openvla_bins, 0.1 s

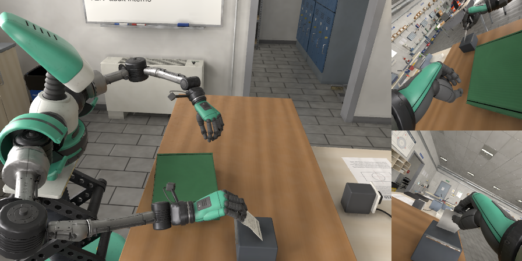R 123 226 913, 80 41 44, 59 -69 -42, 0, tips 15 43 123, 21 54 125, 4 56 125, -12 54 121, -27 53 109. L 47 26 1230, 11 93 36, -57 -24 79, 14, tips 15 -32 124, 21 -61 125, 4 -62 125, -12 -62 121, -28 -64 109. Base. Camera 1597, 1 -87 -49

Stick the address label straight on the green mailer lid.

129 124 126 128 128 128 0 128 128 128 128 128 128 128 128 128 128 128 128 128 128 128 128 128 128 128 128 128 38 128 128 128 128 128 128 128 128 128 128 128 128 128 128 128 128 128 128
